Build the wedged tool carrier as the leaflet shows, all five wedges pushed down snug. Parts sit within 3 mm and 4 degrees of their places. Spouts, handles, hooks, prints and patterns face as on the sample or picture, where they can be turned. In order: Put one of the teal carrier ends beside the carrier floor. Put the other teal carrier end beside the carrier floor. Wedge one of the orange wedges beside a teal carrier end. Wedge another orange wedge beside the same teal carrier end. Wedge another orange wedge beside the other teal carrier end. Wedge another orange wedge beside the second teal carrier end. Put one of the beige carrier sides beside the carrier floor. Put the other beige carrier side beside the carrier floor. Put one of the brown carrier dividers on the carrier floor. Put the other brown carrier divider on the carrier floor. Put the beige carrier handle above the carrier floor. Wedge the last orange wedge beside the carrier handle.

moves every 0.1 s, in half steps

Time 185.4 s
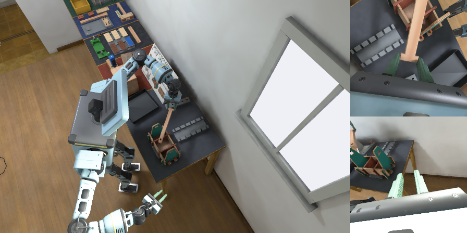C561 R487885324558548566575500434027e382842271 L497886475491594466404500527041e444821541

hold
B499500503
B496501514
R500498500500498498500 B493503528
B489504542
R499498504500500500500 B486505553
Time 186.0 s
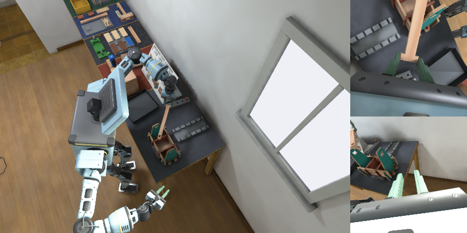C561 R492885334552548571581500441027e390842272 L490886484493594466402500520041e431821546

B483506563
B482506569
R498500499 B481506572
B482506572
B483506568
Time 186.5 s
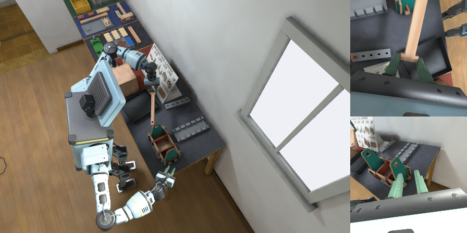C561 R499885368532548582593500464027e418842282 L458886513503594465400501494041e386821558

B484506561
B486505551
B490504540
B493502527
B497501512
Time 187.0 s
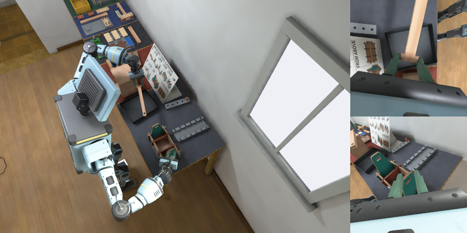C561 R499885392517548586598500481027e435842293 L433886527509594466403501476041e354821558

hold
hold
hold
hold
hold
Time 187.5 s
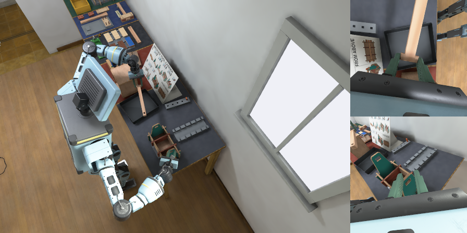C561 R500885392516548586598500481027e435842293 L433886527509594466403500476041e354821558

L497516490500492500500
L494534478500484500500
L492550468500478500500
L491560460498474499500
L495560455498474499500
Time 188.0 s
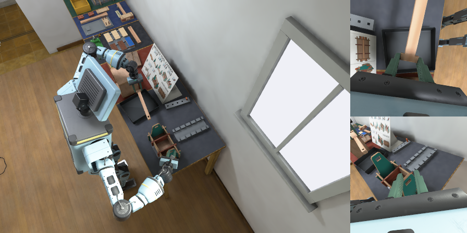C561 R499885392516548586598500481027e435842293 L431896521514594468408500460041e353824559

L499550456500476500500e510520503
L505530461500486500500
L511510470
L510500485
L504500495
